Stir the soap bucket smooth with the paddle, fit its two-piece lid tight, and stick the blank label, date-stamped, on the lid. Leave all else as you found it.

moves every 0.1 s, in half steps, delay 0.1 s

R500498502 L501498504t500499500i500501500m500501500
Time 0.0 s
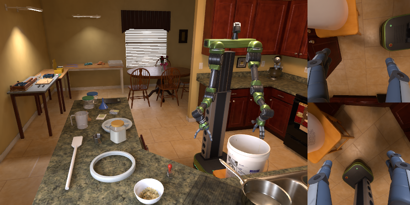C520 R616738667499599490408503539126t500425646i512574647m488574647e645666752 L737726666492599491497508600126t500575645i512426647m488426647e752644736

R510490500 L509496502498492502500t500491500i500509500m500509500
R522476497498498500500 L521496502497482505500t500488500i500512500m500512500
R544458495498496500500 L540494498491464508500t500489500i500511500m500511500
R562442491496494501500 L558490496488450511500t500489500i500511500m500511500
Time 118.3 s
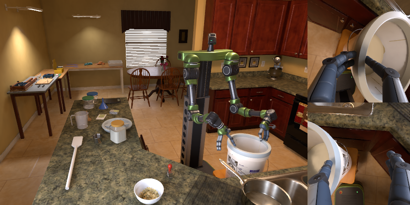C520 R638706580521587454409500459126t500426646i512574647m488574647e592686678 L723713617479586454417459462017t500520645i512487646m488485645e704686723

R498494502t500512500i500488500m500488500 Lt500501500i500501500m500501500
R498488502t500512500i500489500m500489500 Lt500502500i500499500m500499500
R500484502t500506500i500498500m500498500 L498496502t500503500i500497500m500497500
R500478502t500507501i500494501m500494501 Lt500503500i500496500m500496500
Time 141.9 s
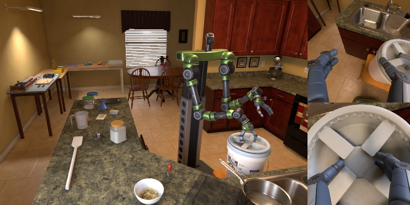C520 R689709603495586450400499508072t500457645i512546646m488547646e609686684 L741672654537564433413500451099t500559646i512442647m488442647e690691748

R504506499500586498500
R504504497500574498500
R502504498500558498500
R502504498500536500500
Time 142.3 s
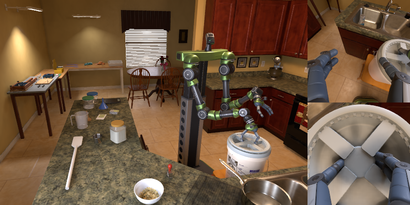C520 R689709603476586455411499545072t500457645i512546646m488547646e616683682 L741672654537564433413500451099t500559646i512442647m488442647e690691748

R500504500
R500504500500508500500
R498504500
hold
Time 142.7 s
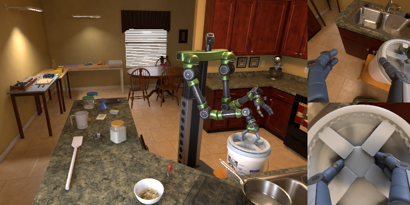C520 R689709603471586458417499555072t500457645i512547646m488547646e620681681 L741672654537564433413500451099t500559646i512442647m488442647e689691748

hold
Rt500516498i500485499m500485499
R498502500t500501500i500500501m500500501
Rt500499500i500502500m500501500
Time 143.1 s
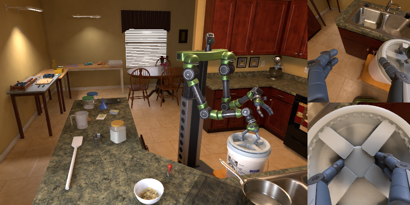C520 R689709603471586458417499555073t500457645i512547646m488547646e620681681 L741672654537564433413499451099t500559646i512442647m488442647e689691748

R498496500t500497500i500502500m500502500
R496482503502500498500t500496500i500503500m500503500
R495464503501494496500t500489500i500507500m500507500
R493452506499472496500t500489501i500510500m500509500
